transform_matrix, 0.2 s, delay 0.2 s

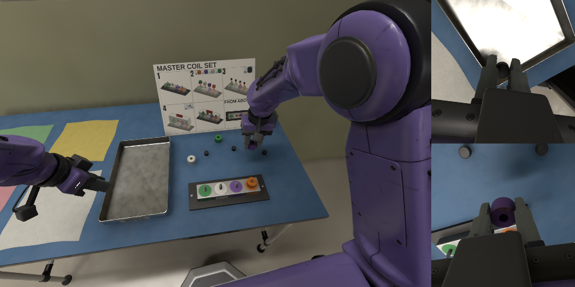R 494 -229 114, 0 0 -100, -22 -98 0, 32. L 415 246 154, 22 -22 -95, -71 -71 0, 18. Base. Head -12 50. Camera 125 -16 602, 63 -13 -77, -21 -98 0
right matrix: 0.976 -0.217 0.001 0.494 -0.217 -0.976 -0.001 -0.229 0.002 0.001 -1.000 0.114; gripper: 0.032
left matrix: 0.673 -0.706 0.220 0.415 -0.670 -0.708 -0.223 0.246 0.313 0.002 -0.950 0.154; gripper: 0.018
base: 0.000 0.000 0.000
head: -0.211 0.874

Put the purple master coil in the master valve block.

right matrix: 0.861 -0.509 -0.004 0.461 -0.509 -0.861 0.001 -0.204 -0.004 0.001 -1.000 0.115; gripper: 0.022
left matrix: 0.673 -0.706 0.221 0.415 -0.670 -0.708 -0.222 0.246 0.313 0.002 -0.950 0.154; gripper: 0.000
